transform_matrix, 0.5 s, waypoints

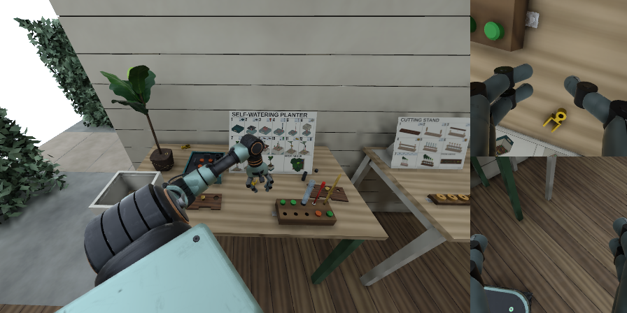R 305 -245 845, 78 7 -63, 17 -98 11, 126, tips 0 -75 146, 12 74 147, -12 74 147. L 492 402 909, 14 -20 -97, -86 47 -22, 32, tips 0 25 145, 12 -24 147, -12 -24 147. Base. Head 53 39. Camera 102 70 1498, 46 63 -63, 80 -59 0
right matrix: 0.607 0.169 0.776 0.305 0.188 -0.980 0.067 -0.245 0.772 0.105 -0.627 0.845; gripper: 0.126; thumb: 0.000 -0.075 0.146; index: 0.012 0.074 0.147; middle: -0.012 0.074 0.147
left matrix: -0.497 -0.856 0.144 0.492 -0.862 0.467 -0.196 0.402 0.100 -0.222 -0.970 0.909; gripper: 0.032; thumb: 0.000 0.025 0.145; index: 0.012 -0.024 0.147; middle: -0.012 -0.024 0.147
base: 0.000 0.000 0.000
head: 0.934 0.679

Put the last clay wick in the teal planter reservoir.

right matrix: 0.607 0.170 0.776 0.305 0.187 -0.980 0.068 -0.245 0.772 0.104 -0.627 0.845
left matrix: -0.724 -0.672 0.153 0.552 -0.688 0.691 -0.222 0.215 0.044 -0.266 -0.963 0.895; index: 0.012 -0.025 0.147; middle: -0.012 -0.025 0.147
